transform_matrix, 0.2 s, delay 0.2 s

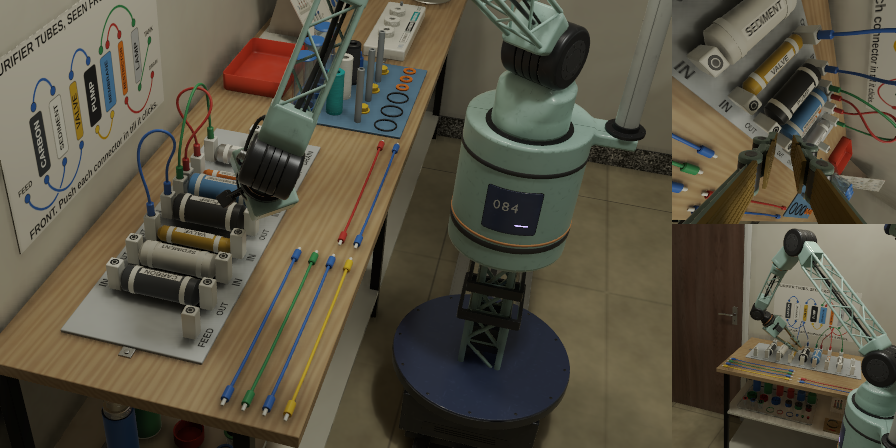R 475 -494 134, -67 -33 -67, -47 -52 72, 24. Base. Camera 1765 -29 1075, -79 -18 -59, -26 96 5
matrix: 0.579 -0.467 -0.668 0.475 -0.792 -0.517 -0.325 -0.494 -0.194 0.718 -0.669 0.134; gripper: 0.024
base: 0.000 0.000 0.000

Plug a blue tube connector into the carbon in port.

matrix: 0.590 -0.189 -0.785 0.483 -0.495 -0.853 -0.166 -0.445 -0.638 0.487 -0.596 0.119
